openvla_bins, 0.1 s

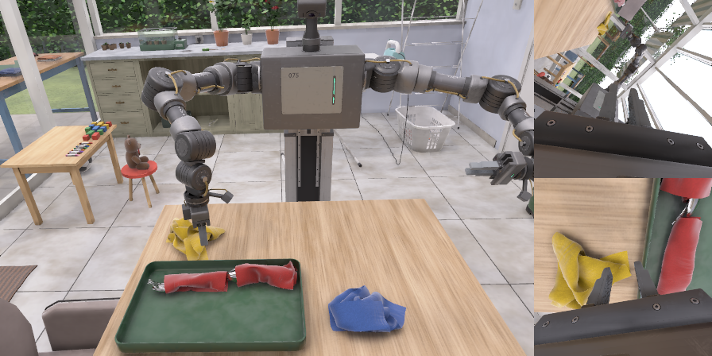R -186 171 1106, 4 87 49, 25 46 -85, 36. L 596 -26 1101, -100 1 3, -3 -52 -85, 19. Base. Camera 756, -4 -88 -48

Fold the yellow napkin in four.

128 136 133 128 126 128 79 128 128 128 128 128 128 43 128 128 128
